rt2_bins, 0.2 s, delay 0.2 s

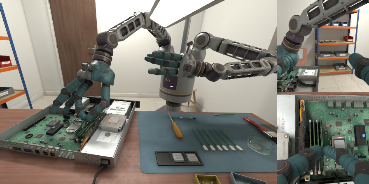R 1052 104 73, 47 19 -86, 53 -84 10, 0, tips 0 -13 232, 37 124 232, 0 12 234, -37 124 232. L 693 147 295, 57 -80 16, -81 -58 1, 117, tips 0 74 232, 37 -164 207, 0 -71 234, -37 -164 206. Camera 1247 565 358, -70 -62 -36, -68 73 4

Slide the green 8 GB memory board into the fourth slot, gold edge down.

0 129 128 128 128 128 128 255 128 128 128 128 128 128 128 128 128 128 128 128 128 128 128 128 128 128 107 128 128 128 128 128 128 128 128 128 128 128 128
